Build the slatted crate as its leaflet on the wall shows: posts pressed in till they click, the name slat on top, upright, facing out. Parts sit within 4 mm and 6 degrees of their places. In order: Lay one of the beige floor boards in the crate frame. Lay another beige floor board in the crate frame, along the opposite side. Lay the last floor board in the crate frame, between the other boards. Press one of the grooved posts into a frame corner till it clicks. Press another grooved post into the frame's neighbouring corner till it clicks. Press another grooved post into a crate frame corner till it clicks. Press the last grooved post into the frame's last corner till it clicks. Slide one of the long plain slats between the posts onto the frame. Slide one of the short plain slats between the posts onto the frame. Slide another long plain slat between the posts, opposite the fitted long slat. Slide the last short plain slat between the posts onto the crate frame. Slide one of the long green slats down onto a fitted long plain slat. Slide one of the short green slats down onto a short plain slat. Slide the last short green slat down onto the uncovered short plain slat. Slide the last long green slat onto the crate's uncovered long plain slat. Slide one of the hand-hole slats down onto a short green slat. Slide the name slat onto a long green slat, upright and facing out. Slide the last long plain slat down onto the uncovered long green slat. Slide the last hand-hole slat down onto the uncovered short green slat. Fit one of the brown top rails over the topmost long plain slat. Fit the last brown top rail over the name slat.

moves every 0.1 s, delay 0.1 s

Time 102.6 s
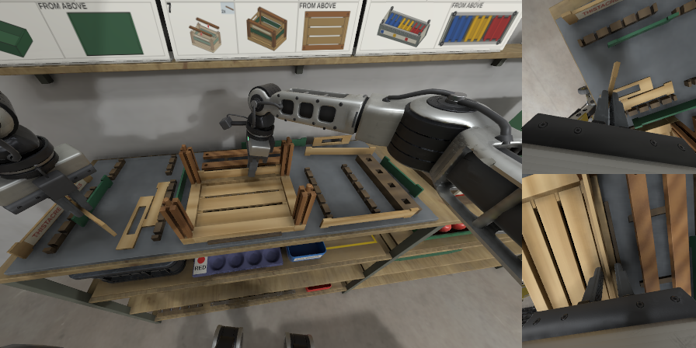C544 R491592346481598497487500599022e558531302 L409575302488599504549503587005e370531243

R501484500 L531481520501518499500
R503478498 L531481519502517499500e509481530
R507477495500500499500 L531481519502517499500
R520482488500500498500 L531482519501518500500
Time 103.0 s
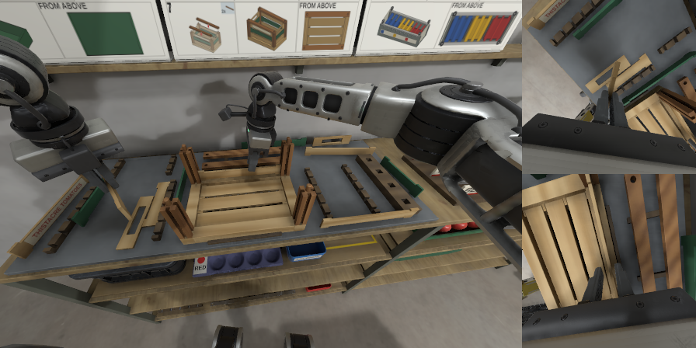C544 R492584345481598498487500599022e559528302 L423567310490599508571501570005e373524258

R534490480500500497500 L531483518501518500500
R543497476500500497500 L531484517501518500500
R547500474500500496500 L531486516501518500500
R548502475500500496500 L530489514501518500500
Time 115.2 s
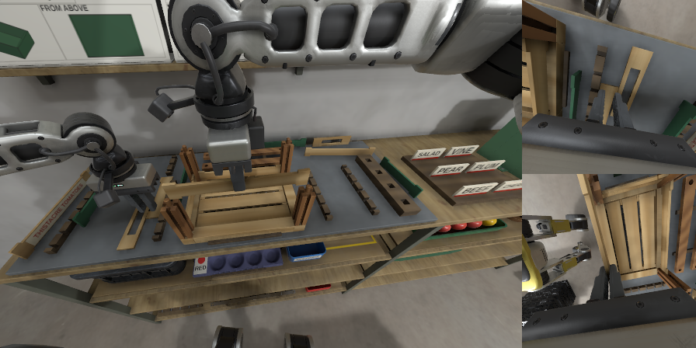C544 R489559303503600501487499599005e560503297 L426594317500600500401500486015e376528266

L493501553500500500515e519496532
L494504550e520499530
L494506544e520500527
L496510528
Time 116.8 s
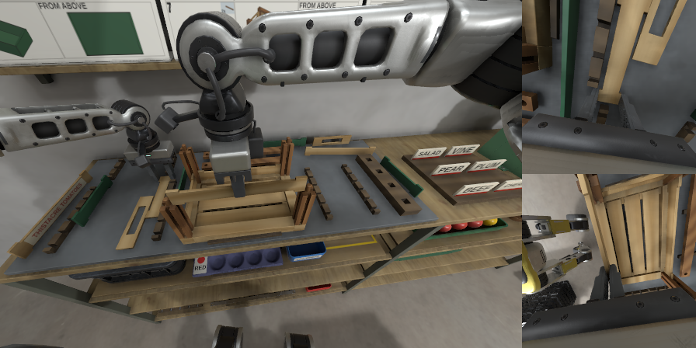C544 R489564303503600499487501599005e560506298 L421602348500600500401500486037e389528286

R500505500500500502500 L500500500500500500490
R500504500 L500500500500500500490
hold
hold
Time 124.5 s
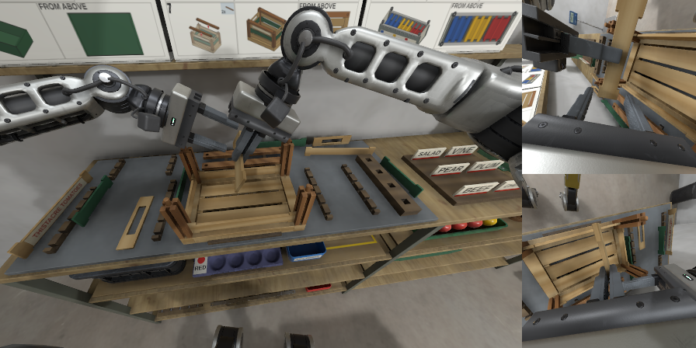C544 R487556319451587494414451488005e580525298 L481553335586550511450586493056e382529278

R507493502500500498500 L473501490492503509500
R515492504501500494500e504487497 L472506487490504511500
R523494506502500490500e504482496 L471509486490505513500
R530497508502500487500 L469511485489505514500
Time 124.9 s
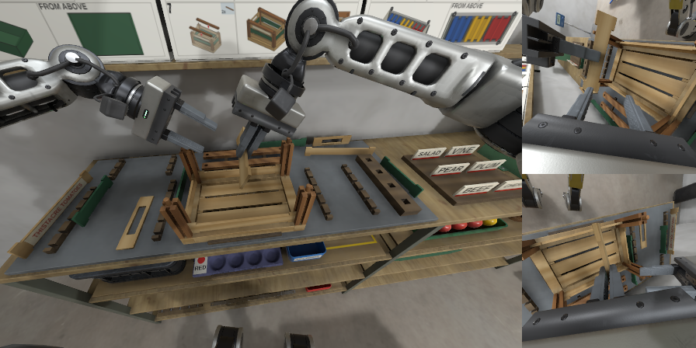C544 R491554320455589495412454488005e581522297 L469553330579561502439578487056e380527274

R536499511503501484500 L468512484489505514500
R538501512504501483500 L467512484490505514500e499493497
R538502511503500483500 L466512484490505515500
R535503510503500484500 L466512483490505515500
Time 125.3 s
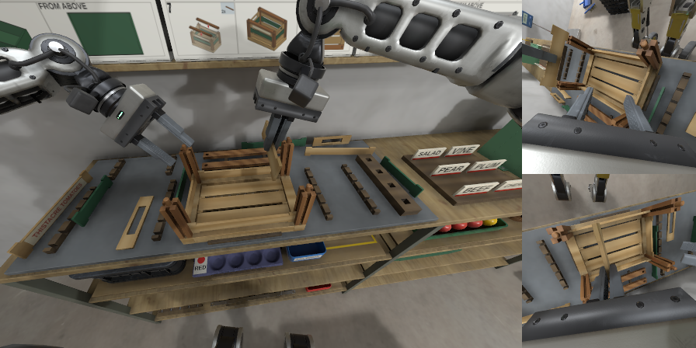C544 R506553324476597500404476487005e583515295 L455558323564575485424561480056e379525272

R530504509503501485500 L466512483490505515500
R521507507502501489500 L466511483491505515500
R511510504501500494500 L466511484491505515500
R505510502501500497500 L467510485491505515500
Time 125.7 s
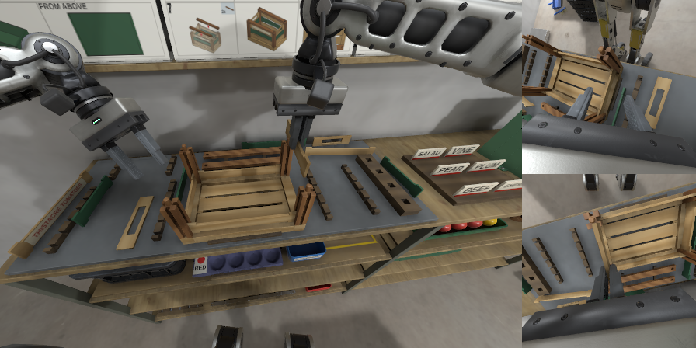C544 R519555328497600503401497487005e584512294 L440563316544584469411540479056e378524271

L469510486492505515500
L471509486492505516500
L473508487492505515500
L478506491494504513500
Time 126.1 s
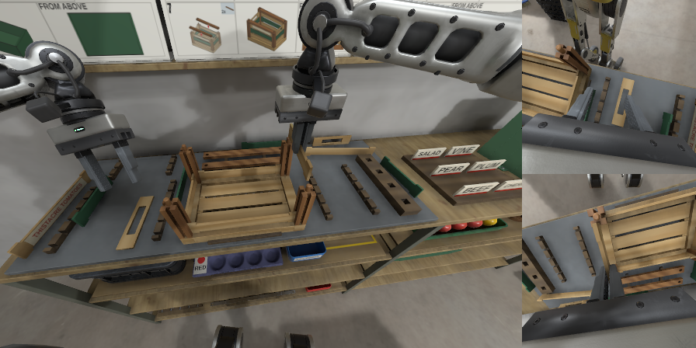C544 R520558328499600504401500487005e584513294 L426567309522587456403515482056e378525271

L485504494496503509500
L492502496498502505500
hold
hold
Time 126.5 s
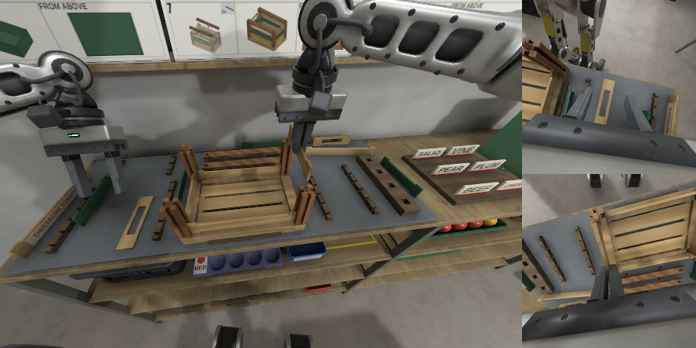C544 R520558328499600504401500487005e584513294 L418569306507586449401500486056e379525271

L500500500
hold
R501504499
R501511499499500499500
R501514499
R500511500
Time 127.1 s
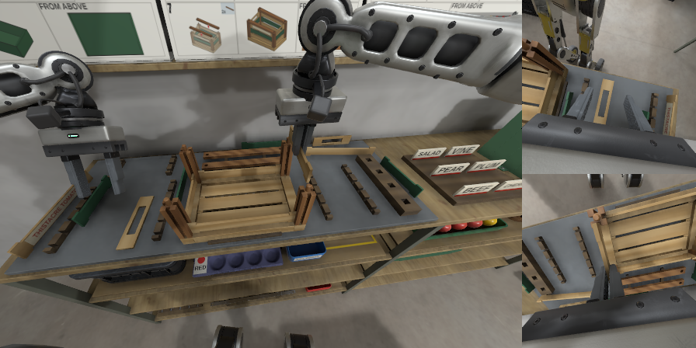C544 R520560328500600504401500487005e584514294 L418569306507586449401500487056e378525271

R500506499501500500500
R500503499
R500503499499500500500
R500505499497500500500
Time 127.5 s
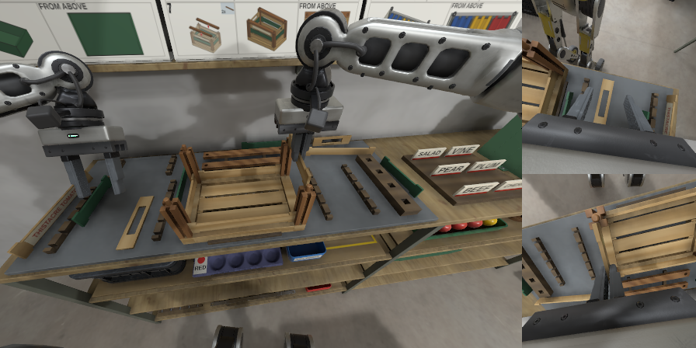C544 R520563328500600504401501487005e585515294 L418569306507586449401500486056e378525271

R500505499497500500500
R500503499
hold
hold
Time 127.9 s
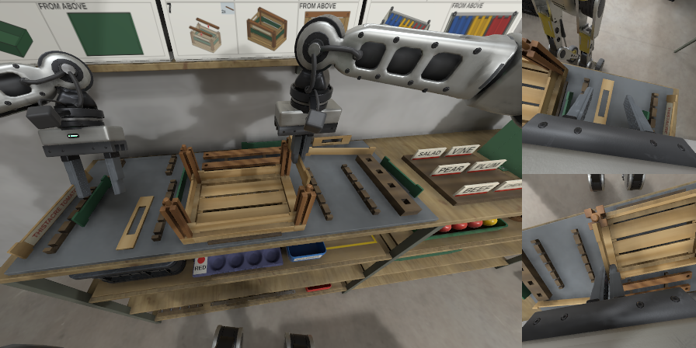C544 R520565328500600501401500487005e584516295 L418569306507586449401500486056e378525271

R500508499 L501499504500500500497
R500517499 L502501509500500500493e505495508
R500526500 L505513514499500500500
R500531500 L509527519499500500494
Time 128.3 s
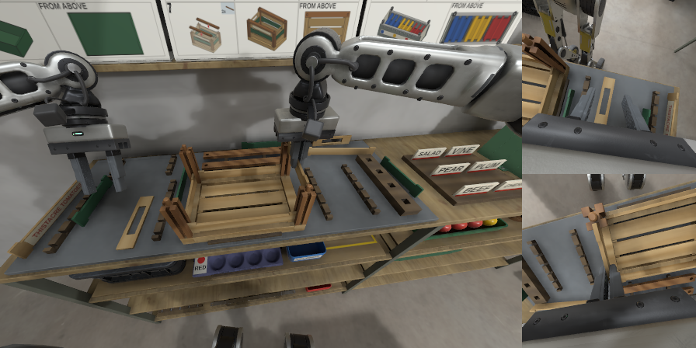C544 R520570328500600501401500487005e585518295 L419570309507586449401500486049e379524273

R500534500499500499500 L511536526499500499500
R500533500 L512536532499500499495
R500531500 L513530538498500500500
R500528500e499509501 L514522543499500500495
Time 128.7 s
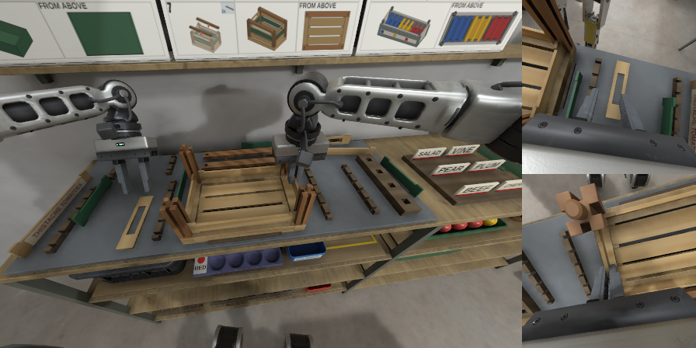C544 R520584328501600500401501487005e584525296 L424585321508584446401501486038e387527284

R500520500e501507500 L517514546
R500511500500500501517e501506500 L519506545501500500497
L523498538502501501500
R500500500 L524494529503500501500
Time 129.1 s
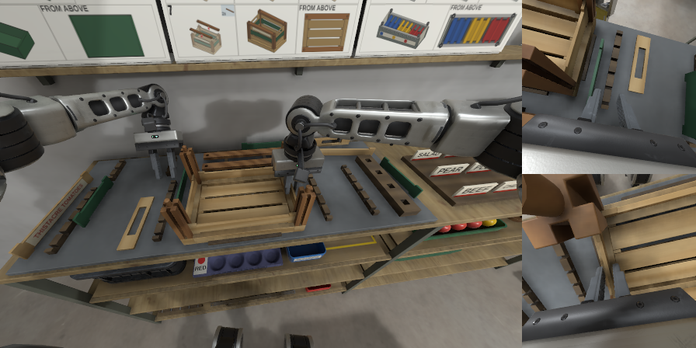C544 R520593328500600500401500487022e584529296 L431591340508584446401501486030e406532300

R500491500 L517495517504500501500
R500484500 L509500506
R501479500500502500500 L504502501
R504479500500504500500 L501501500500500500497
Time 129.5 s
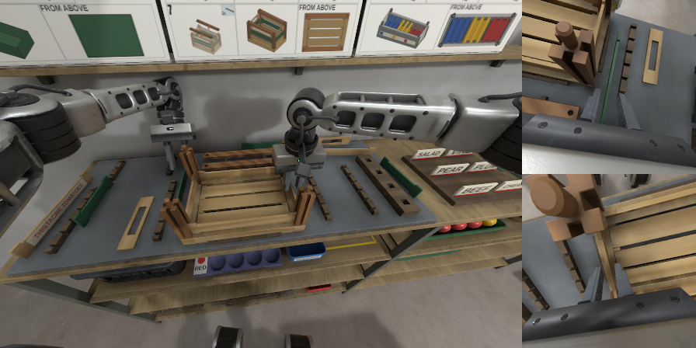C544 R520588328500600500401500488022e585528296 L438590346507586449401500487030e417532306

R508485502500509500500 L500500500500500500497
R512492503500514500500
R515497504500517500500
R516499503500518500500
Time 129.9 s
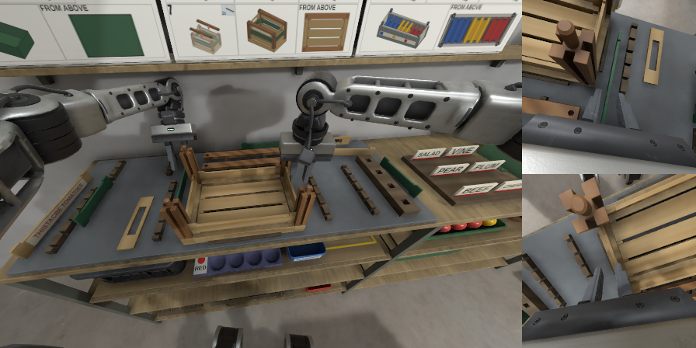C544 R524582329500600500400500504022e587525295 L438590346507586449401500487027e417532306

R516499503500519500500
R516499504500519500500
R517500504500518500500
R518501504500518500500
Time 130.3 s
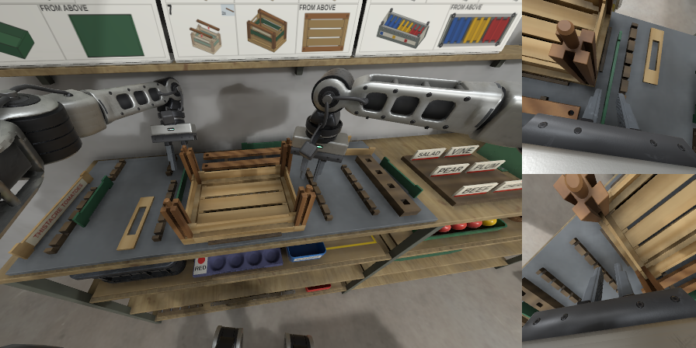C544 R532582331500600500405500533022e592525292 L438590346507586449401500487027e417532306

R518501504500518500500
R518501504500518500500
R519501505500519500500
R520501505499519500500
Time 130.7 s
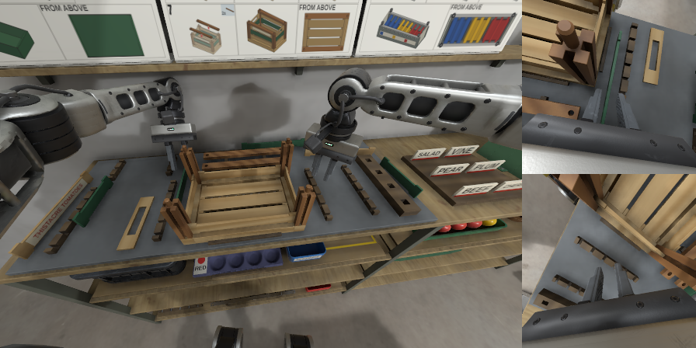C544 R540582332500600500418500558022e597525289 L438590346507586449401500487027e417532306

R520501504499518500500
R520501504500518499500e510498492
R521501505500518499500e508497493
R521501505500518500503e509498492
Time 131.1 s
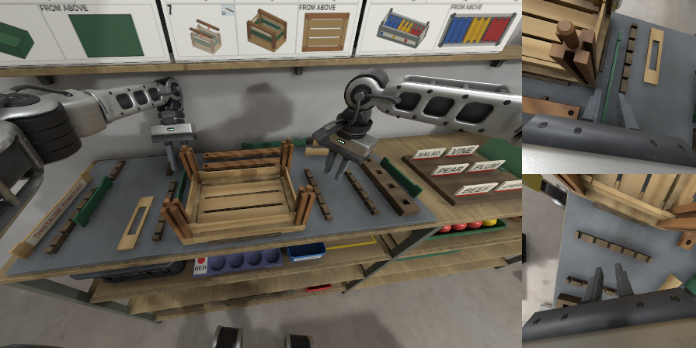C544 R549583334500600500438500579022e601525286 L438590346507586449401500487027e417532306

R521501505500518500500
R521500505501518500500
R521501505500518500500
R521502505500518500500
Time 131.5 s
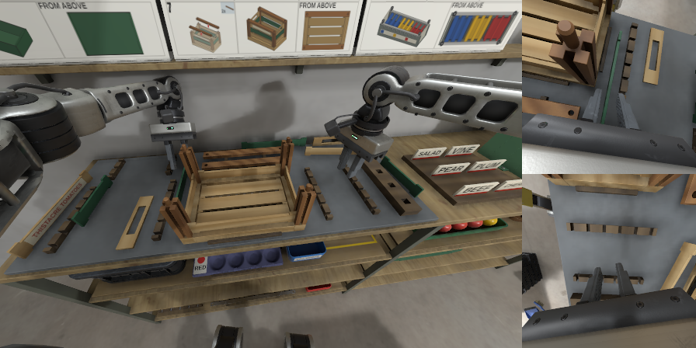C544 R558582337500600500463500593025e605524283 L438589346507586449401500487027e416532306

R521502505500519500500
R521502505500519500500
R521502505500518500500
R522501505500518500503
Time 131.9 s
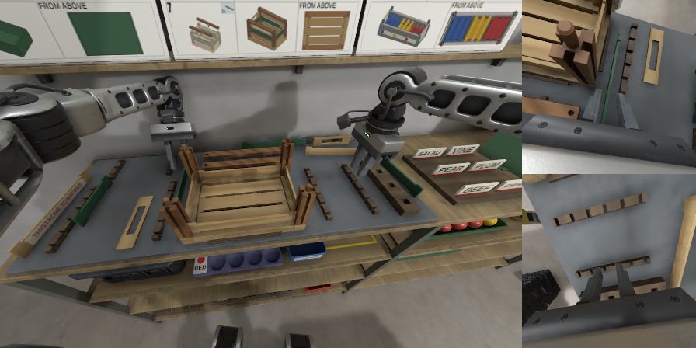C544 R568583339500600500491500600025e608525280 L438589346507586449401500487027e416532306

R522501505500518500500
R521502504500518499500
R520502505500518499500
R521502505500518500500
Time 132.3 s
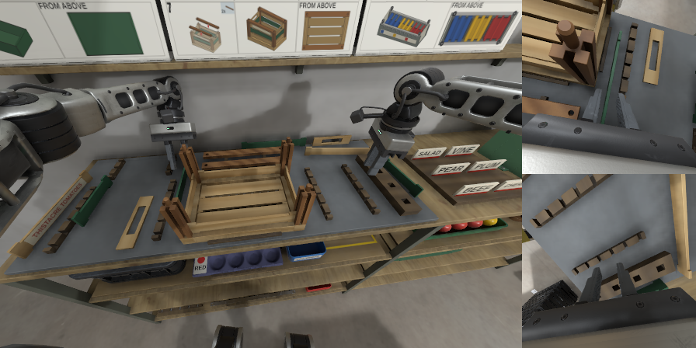C544 R577584341500600500519500598028e610525278 L438589346507586449401500487027e416532306

R521501505500518500500
R521501505501518500500
R520502504501519500500
R519502504500519500500
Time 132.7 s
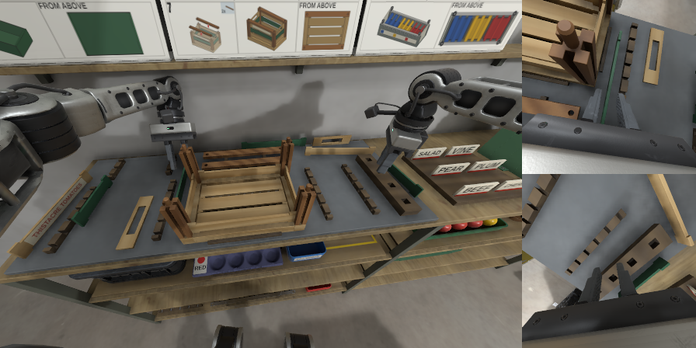C544 R586584343500600500546500589028e612526276 L438589346507586449401500487027e416532306

R519501505500518500500
R519501505500518500500
R519502504500518499500
R518502504500518499500
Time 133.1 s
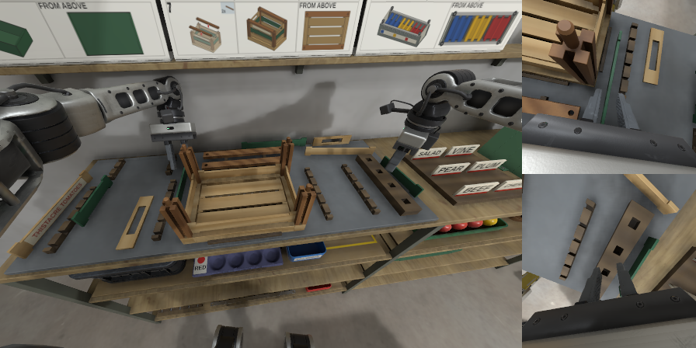C544 R595585345499600500569500572028e612527275 L438589346507586449401500487027e416532306

R517502504500518500500e500499499
R516502504500518500500e499499501
R516503504500518500500e499500500
R516504504500518500500e498500502
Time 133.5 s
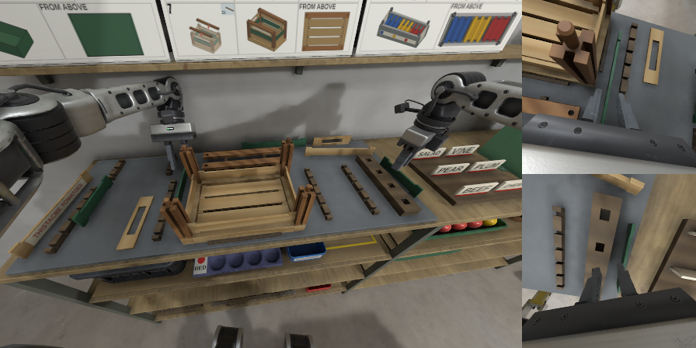C544 R602586347500600500587500550028e612527276 L438589346507586449401500487027e416532306

R515504503500518500500
R514505503500517499500
R510507502500512499500
R506508502500507500500
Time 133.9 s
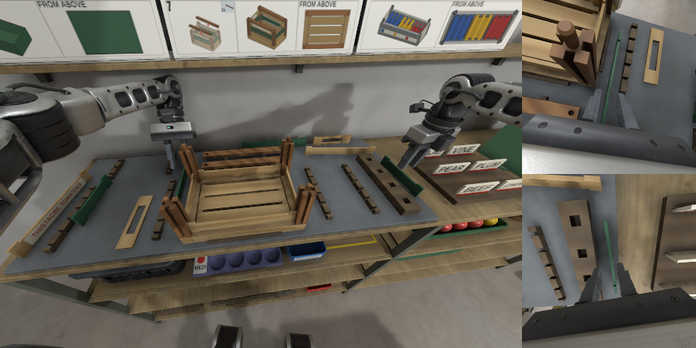C544 R609588348500600500597500526028e611527277 L438588346507586449401500487027e416531306

R503505501500504500500
R501502500
hold
hold
L500505498
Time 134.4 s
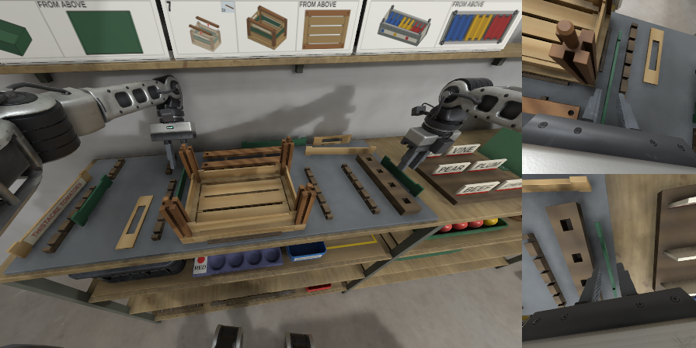C544 R610590349500600500598500521028e611528277 L438588346507586449401500487027e416531306

L500509495
L500512493
L501514492
L501513492e492502495
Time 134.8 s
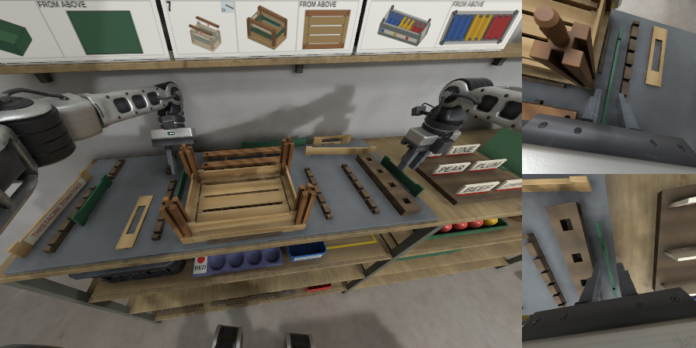C544 R610590349500600500598500521028e611528277 L438593344507586449401500487027e414533305

L501510494e495501497
L501506497e497501497
Le499501499
hold
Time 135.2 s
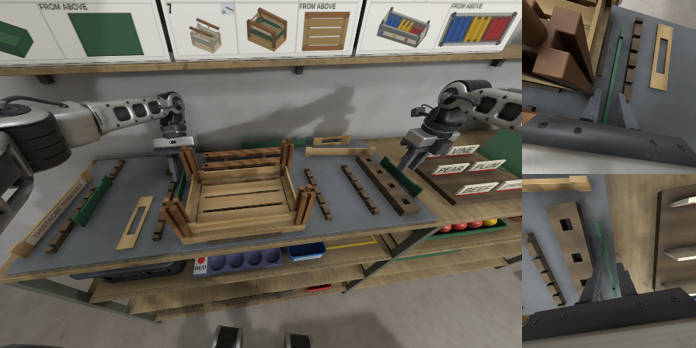C544 R610591349500600500598500521028e611528277 L439597342507586449401500487027e412534303

L500499500500500500473
hold
hold
hold
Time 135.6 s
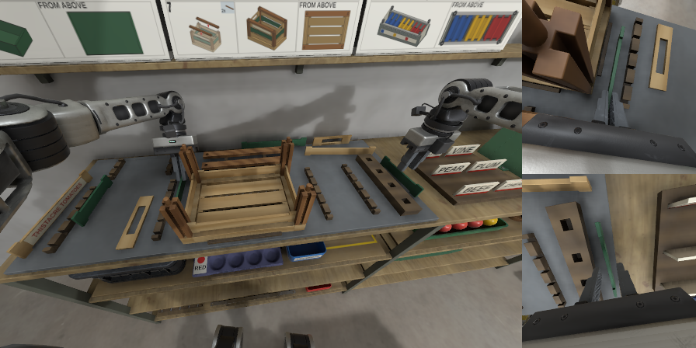C544 R610590349500600500598500521028e611528277 L439597342507586449401500487005e412534303

L500499500
L499494499500498499500
L498487497500496499500
L496483493498492497500
L494482490496488494500
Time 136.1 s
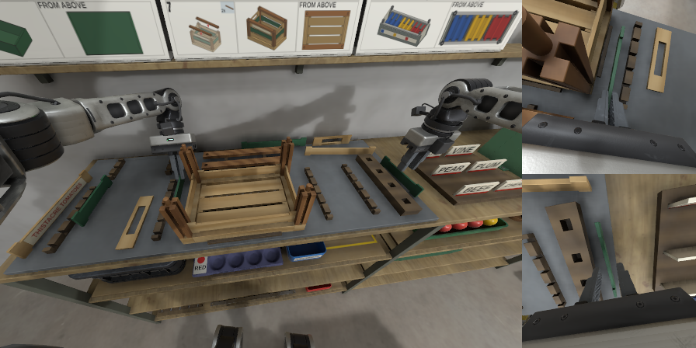C544 R610590349500600500598500521028e611528277 L438594341509586449401501484005e410533302

L493482488495485493500
L493482488495483493500
L496484489494483494500
L500487491493484495500
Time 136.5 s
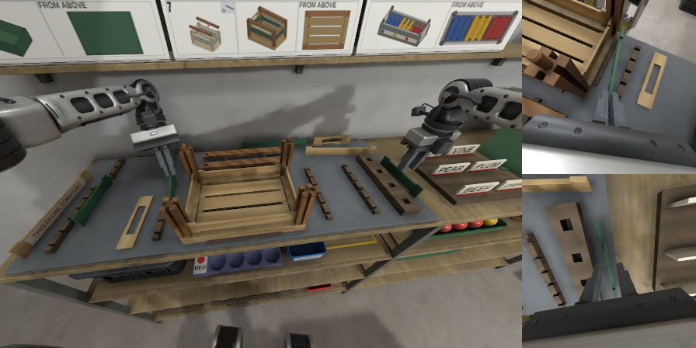C544 R610590349500600500598500521028e611528277 L435586336528581448408508462005e400531296

L506491491494483496500
L512494491495482498500
L519495488495482499500e484497485
L525494486496482500500
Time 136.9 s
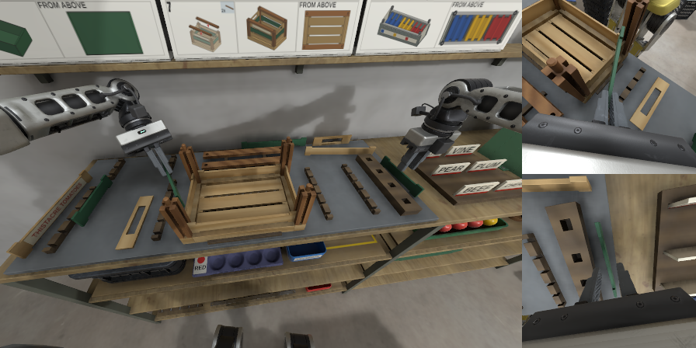C544 R610590349500600500598500521028e611528277 L438581332546574451422508439005e393532290

L529490484497482502500
L532485482498482504500
L534480482499482505500
L536477482500482506500
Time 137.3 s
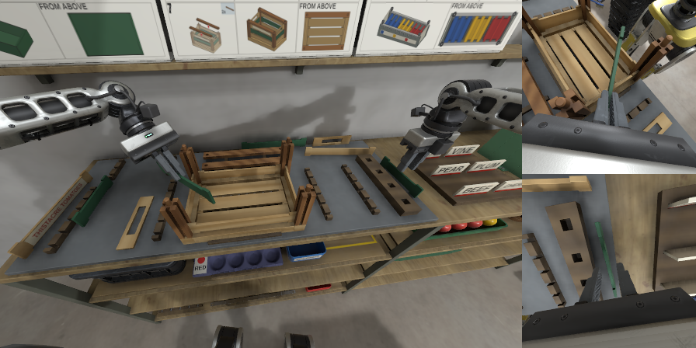C544 R610591349500600500598500521028e611528277 L450577325556574462441503419005e386530283

L538476482500482506500
L538475481500483506500e499483497
L537476481501483506500
L537477481501482506500
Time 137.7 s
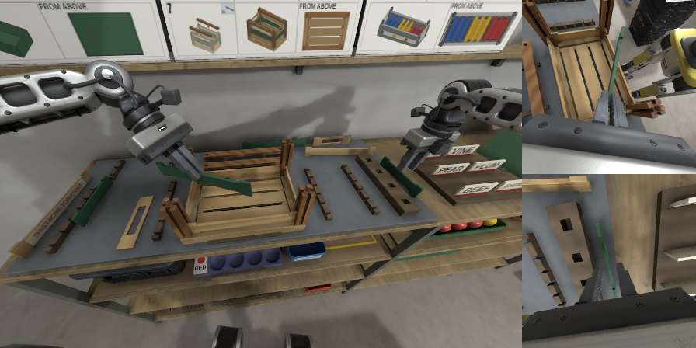C544 R610591349500600500598500521028e611528277 L467567317557579478465499406005e384524280

L535479481501482506500
L531482481501482505500
L526487482501482504500
L520492483501483503500
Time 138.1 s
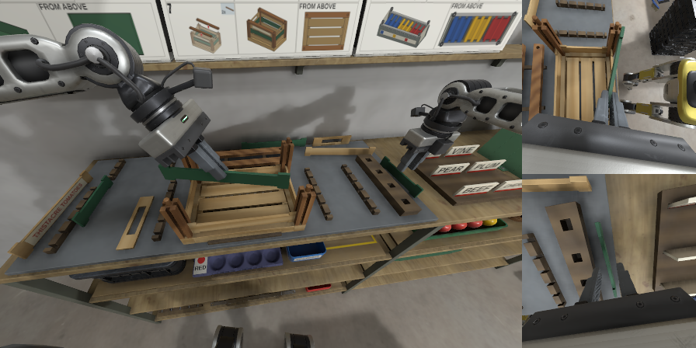C544 R610591349500600500598500521028e611528277 L482558309553585495492499400005e387515282

L513497487500487502500e508483502
L507500492500491501500
L503501497
hold
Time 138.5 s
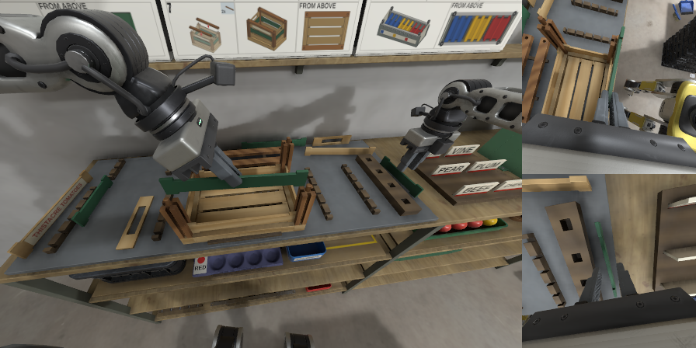C544 R610590349500600500598500521028e611528277 L489556303550587506512500401005e391508284

L500500500
hold
R500501500 L500501500
R499505500 L501508500
R498510500501501500500 L501514500500499501500
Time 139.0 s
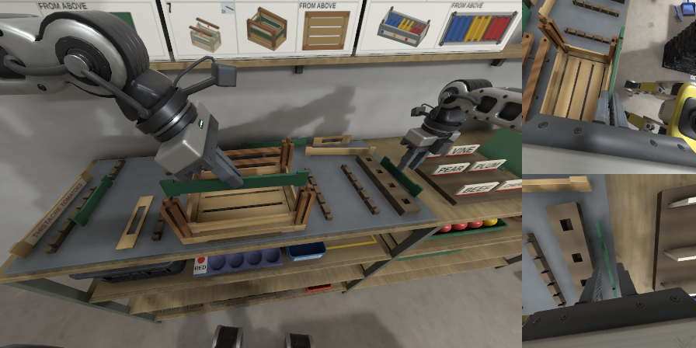C544 R610590349500600500598500521028e611528277 L489556303550587506513500401005e391508284

R499514500 L500512501
R500515500500500500500 L500508501
R500514500 L501504500
R499511500500500500472 L502502500
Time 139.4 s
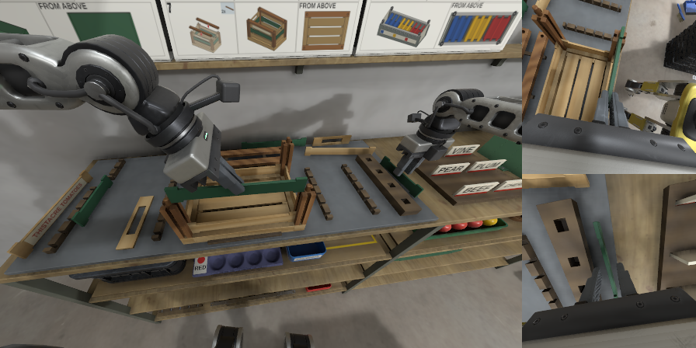C544 R610596349500600500598500520028e611530277 L489561303549587507514500401005e392509285

R500507500 L501504500500500499500
L500506500500500498500
hold
hold
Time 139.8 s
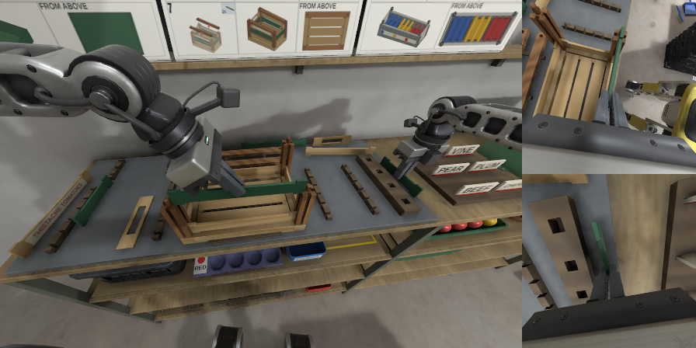C544 R610599349500600500598500520005e611532278 L490563303550586507514500401005e392511286

hold
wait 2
R500494500 L500507500
R497486499 L500515500
R486476497 L500523500
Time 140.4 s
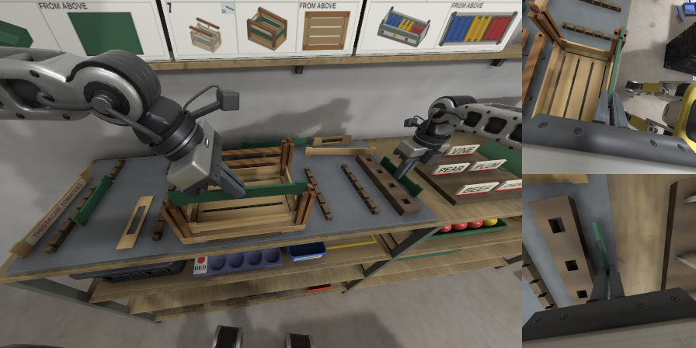C544 R610598349500600500598500520005e611531277 L490564303550586507514500401005e391511285

R474471494500501500500 L500528500
R465470492 L500528500500500500500e502509505
R461473491499501500500 L500525500e501506504
R458476490499502500500 L500517500
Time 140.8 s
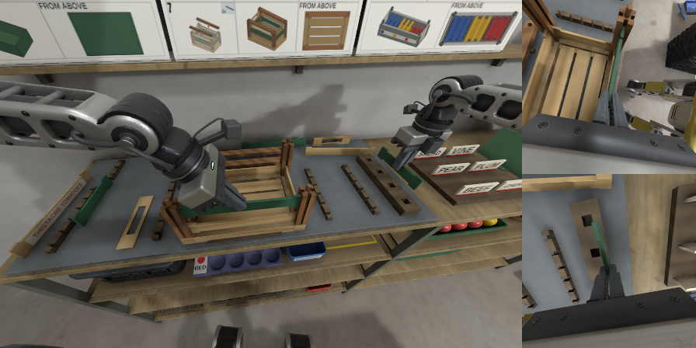C544 R599586346500600501598499519005e612526275 L490575303551586507513500401005e392516287

R456478490 L500510500500500500517
R456479490499501501500 L500504500
R455480490 L500500500
R454482490 L500493500
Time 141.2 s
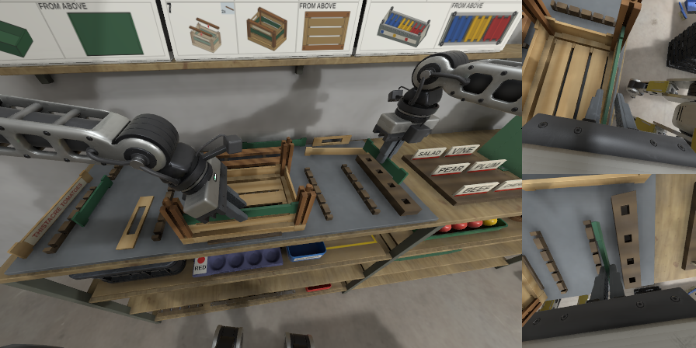C544 R580576342500600500599500517005e611521277 L490580303551586507513500401022e392518288

R454482489499501500500 L499485500
R455482489 L497481501500502501500
R454483490 L493480502500504501500
R454484490499501500500 L484485506500508503500
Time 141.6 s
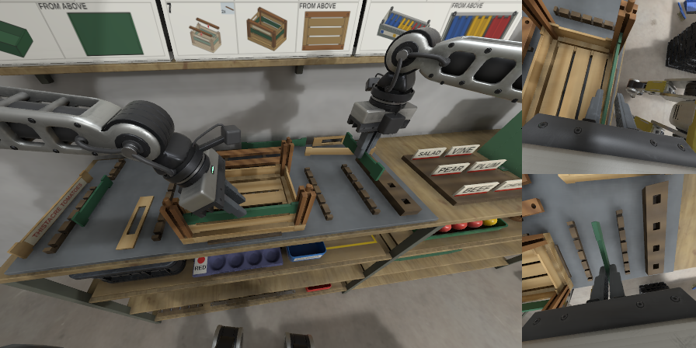C544 R560568337501600499599499516005e605517282 L489575303550586506512500401022e391516287

R454484490e477485514 L475493509500513505500
R453484490 L470498510500516505500
R454485489499501501500 L467500510500516505500
R455487490 L465502510500516506500
